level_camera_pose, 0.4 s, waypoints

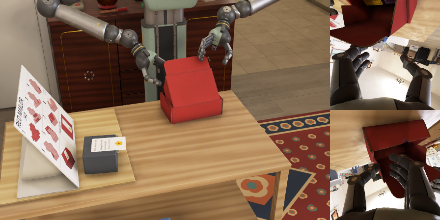R -29 812 1615, 60 54 -59, 79 -28 55, 23, tips 0 -21 145, 23 19 147, 0 19 146, -23 18 146. L 177 721 1616, -29 46 -84, 95 27 -18, 74, tips 0 47 145, 23 -46 146, 0 -45 147, -23 -45 146. Base. Camera 934, -1 51 86, 100 2 0
R493703654560554441579472555023t500500500i500500500m500500500r500500500 L544680654471546416595527482074t500500500i500500500m500500500r500500500 B500500500

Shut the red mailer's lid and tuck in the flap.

R492703655560554441579472555023m500501499r500501500 L544680654471546416595527482075i500500501
